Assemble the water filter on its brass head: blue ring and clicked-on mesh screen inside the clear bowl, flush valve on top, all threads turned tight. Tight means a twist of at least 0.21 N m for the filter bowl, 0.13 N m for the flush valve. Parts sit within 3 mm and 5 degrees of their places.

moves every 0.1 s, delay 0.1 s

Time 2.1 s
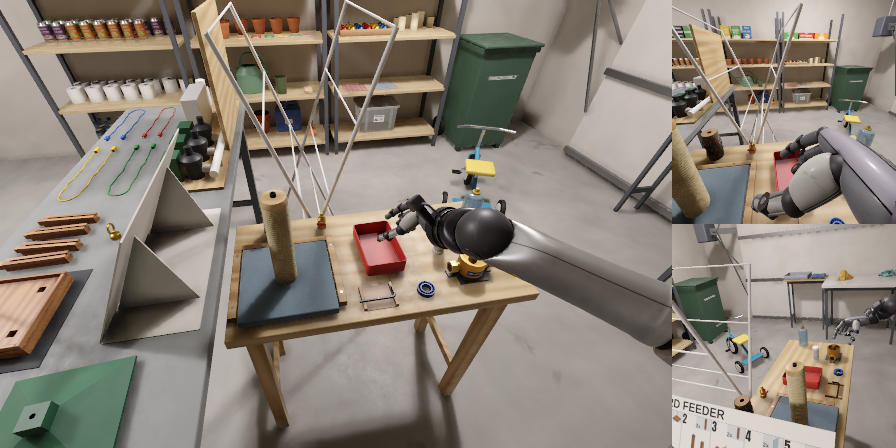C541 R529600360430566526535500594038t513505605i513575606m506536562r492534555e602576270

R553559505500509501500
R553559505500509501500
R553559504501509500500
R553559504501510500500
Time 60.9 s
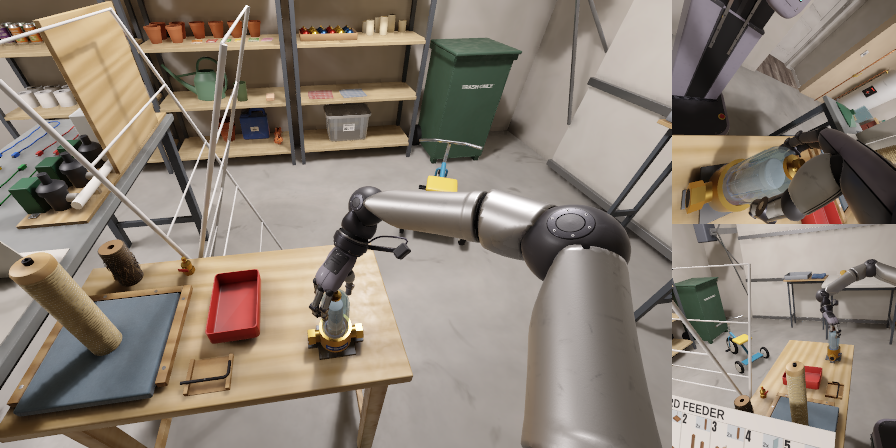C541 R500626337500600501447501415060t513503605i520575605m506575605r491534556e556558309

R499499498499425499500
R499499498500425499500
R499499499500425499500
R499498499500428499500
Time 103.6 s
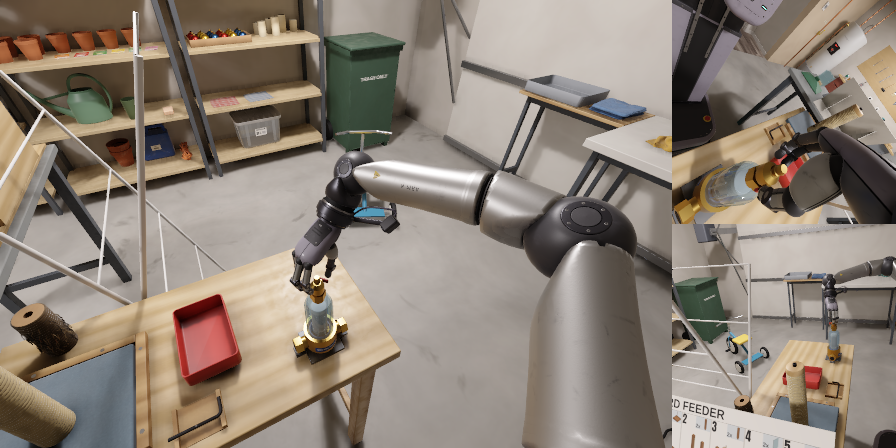C541 R492608337500600501433500426034t513516604i520563605m505563605r492534556e561554306

R499500498500426500500
R499499498500426499500
R499499498500426499500
R499499499501427499500e459486497
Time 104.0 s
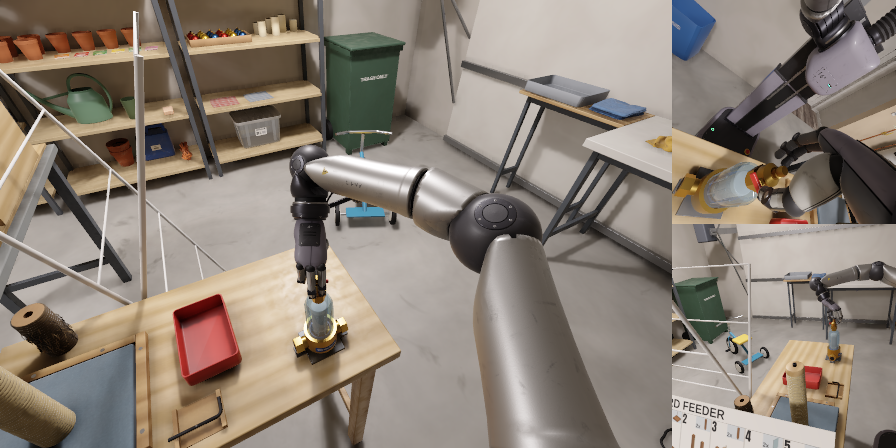C541 R492608337498600500520500402034t513516604i520563605m505563605r492534556e539556311

R499501499501427499500e464471489
R500505499501433499500e469463484
R500514499501447499500e477471486
R501521499500464499500e485483490
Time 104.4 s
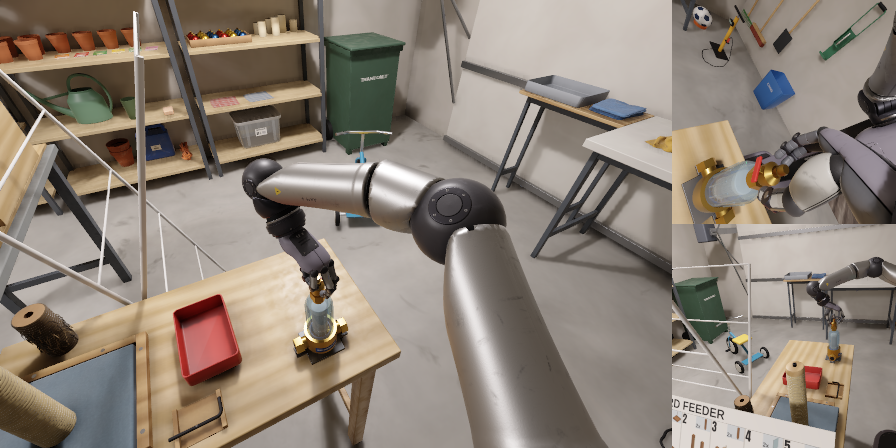C541 R492610337499600500578501437034t513516604i520563605m505563605r492534556e531550309

R501522499500479500500
R501517499500489500500
R500510499
hold
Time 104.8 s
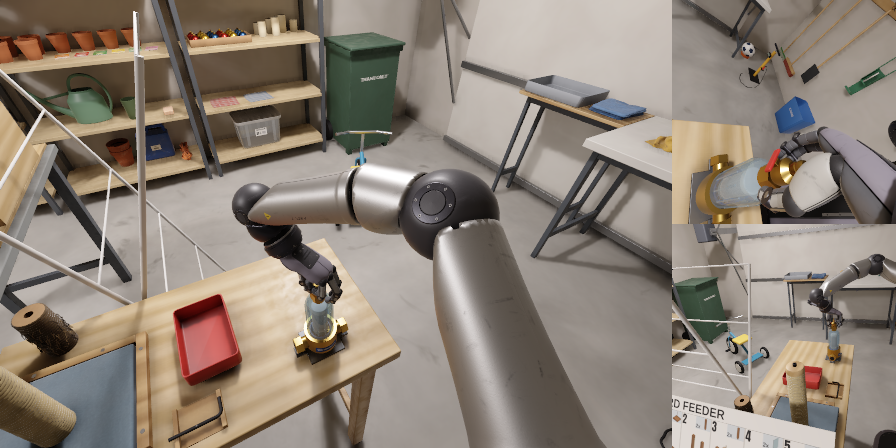C541 R492616337499600499591500459034t513516604i520563605m505563605r492534556e527546307

hold
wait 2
Rt500506500i500494500m500495500
Rt500510500i500490500
R500499499500501500500t500504500i500495500m500495500
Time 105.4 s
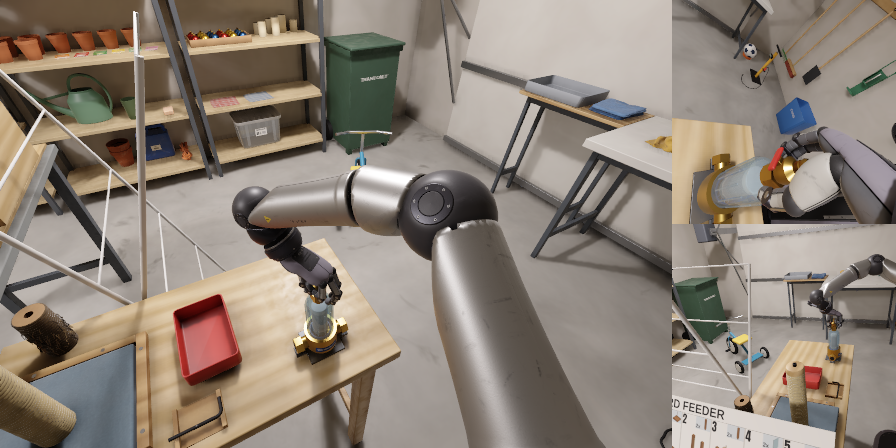C541 R492617337499600499591500459032t513517604i520562605m505562605r492534556e527547307

Rt500499500i500495500m500495500
Rt501507498i499496499m500496499
R499499499500503500500t502523493i498489497m499490496r500500498
R499499500500511500500t504536484i497484494m499484492
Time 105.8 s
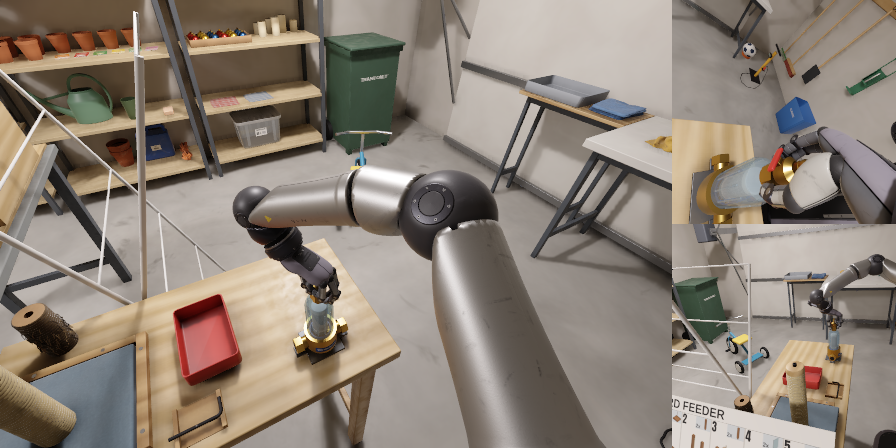C541 R492617337499600499591500458024t513520604i520556605m505557606r492534556e527547307

R499499499500522500500t505538481i497482492m499483491r500500497
R500499499500539500500t505538481i497480492m499481491
R500499499500553500500r500500498
R500499499500563500500t505536482r500500498
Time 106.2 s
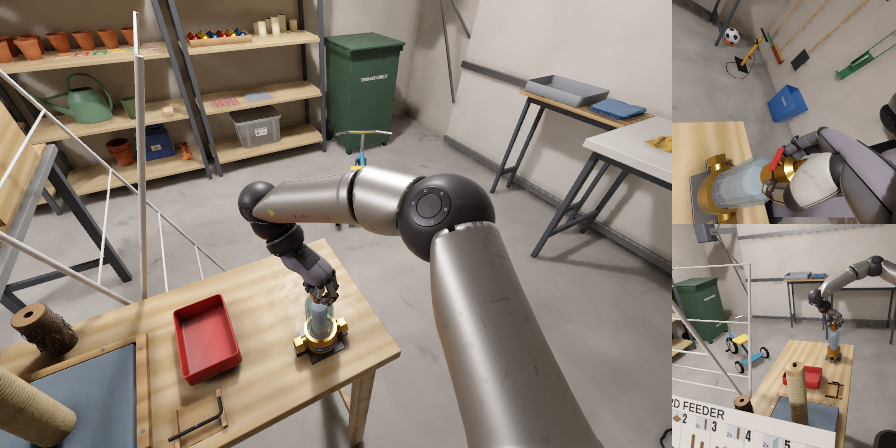C541 R492617337499600500580500441021t512523604i518556605m504557605r492534553e527548308

R499499499500567499500t505535483i500480493m502483492r500500498
R499499499500569499500t503529488i500484495m502486494r500500498e538512506
R500499499499569500500t502523491i499486496m502490496r500500498e554517505
R500500499499569500500t504524491m500489496r500500498e566524502
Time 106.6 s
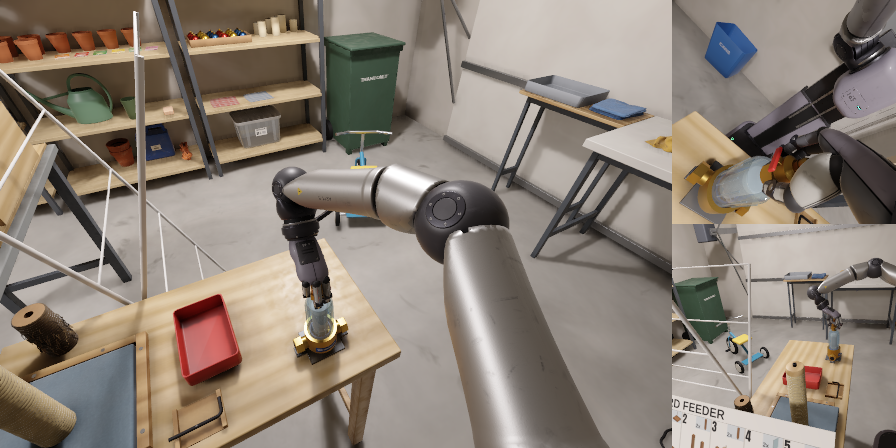C541 R492617337500600500521500402020t511523604i521555605m505556605r492534551e534551310

R500499499499569500500t504519494i498489497m501491497r500501498e568521496
R500499499499569500500t505521493i498488496m500490496
R500499499500570500500t505522492m500489496r500501499
R500499499500570500500t505523492i497487496r500501499
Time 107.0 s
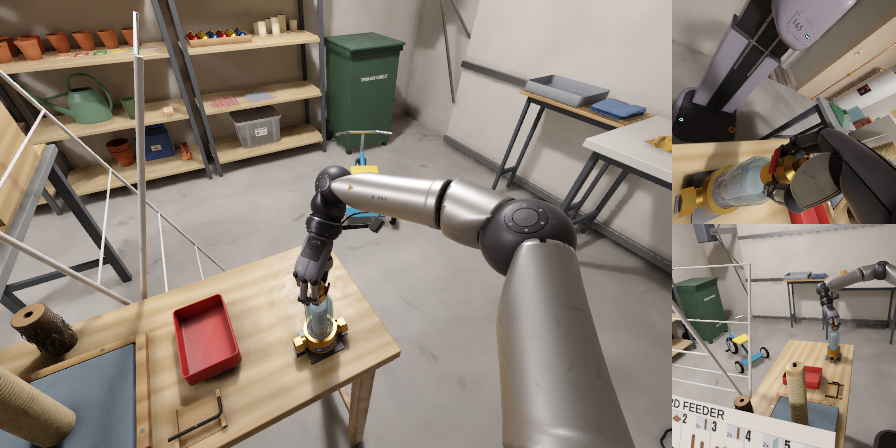C541 R492617337500600500439500421020t511523604i521555605m505556605r492535548e559557308

R500499499500569500500t505524491m500488495
R500499499500569501500t506526490i497485495m500487495r500501499
R499499499500568501500e516456470
R498500498500565501500
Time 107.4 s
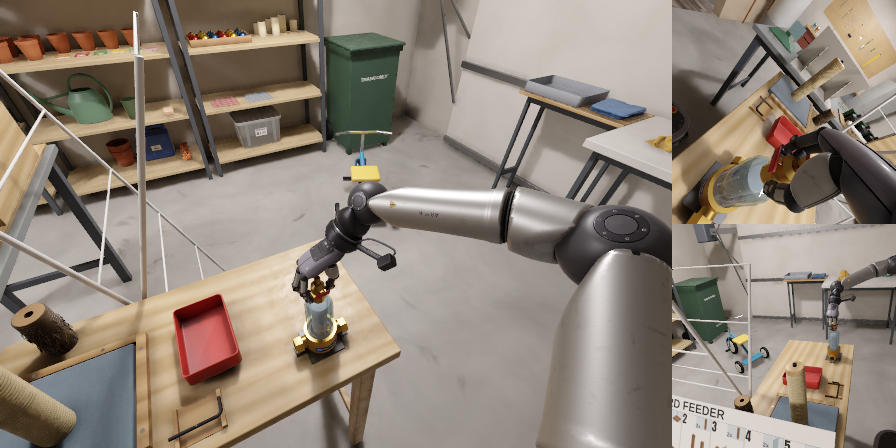C541 R492617337501600499401501488020t512524604i521556605m505556605r492536547e571549299

R498500498500561501500
R498499498500554501500m500488495
R499499499500546500500
R501499500501534499500t508525491i497488496m500490496
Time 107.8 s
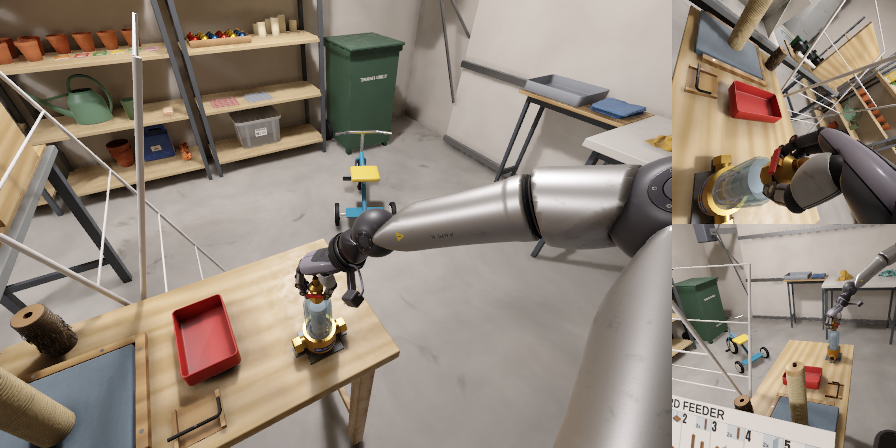C541 R491617336499600499411500546020t510523604i521554605m505555605r492536547e561531292

R501499500502520499500t509524492i497489496
R501499500502509499500t509523492m500491496
Rt508522492i497489496
hold
